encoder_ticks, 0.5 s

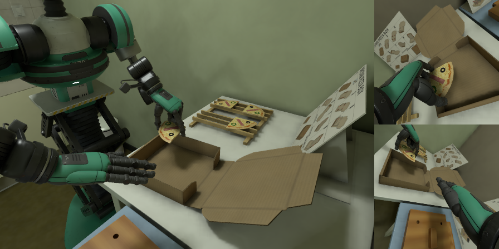R joints 69 45 -53 70 105 -71 -58, 598 -212 954, 5 17 -98, 33 93 18, 28, tips 56 104 74, 26 140 101, 5 153 102, -17 143 101, -40 124 84. L joints 25 12 -32 123 -7 -106 44, 462 99 908, 0 1 -100, -97 -26 0, 54, tips 15 0 125, 15 -95 126, 7 -44 64, -10 -43 57, -22 -42 52. Torso joints 259. Base. Camera 968 -350 1317, -60 62 -50, 74 67 -4
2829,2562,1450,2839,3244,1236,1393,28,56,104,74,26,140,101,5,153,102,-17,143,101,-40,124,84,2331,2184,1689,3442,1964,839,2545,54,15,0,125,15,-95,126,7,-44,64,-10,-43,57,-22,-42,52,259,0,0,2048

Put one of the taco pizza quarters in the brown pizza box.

2830,2562,1450,2841,3244,1236,1394,28,56,104,74,27,143,97,5,153,102,-17,145,97,-41,125,83,2430,2107,1534,3280,1942,854,2695,39,15,-8,125,15,-89,127,7,-44,64,-10,-43,56,-21,-41,52,259,0,0,2048
